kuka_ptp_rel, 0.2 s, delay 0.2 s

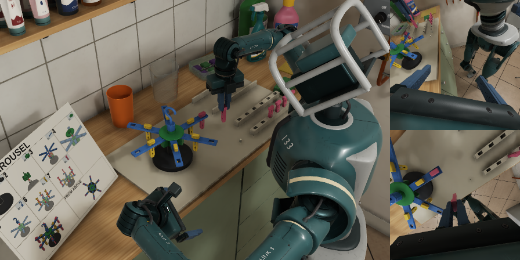R joints 97 70 -78 128 -76 103 112, 334 -272 207, 0 -1 -100, -79 -62 1, 11. L joints 104 66 -110 109 -33 74 -116, 348 173 185, -37 -71 -60, -65 66 -38, 110. Torso joints 449. Base. Camera 138 927 1091, 19 -75 -63, -97 -24 0

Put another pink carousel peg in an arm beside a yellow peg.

R: PTP_REL {A1 -0.87, A2 -9.48, A3 -0.01, A4 -6.50, A5 -2.10, A6 0.19, A7 -13.32}
R: GRIP(0.0)
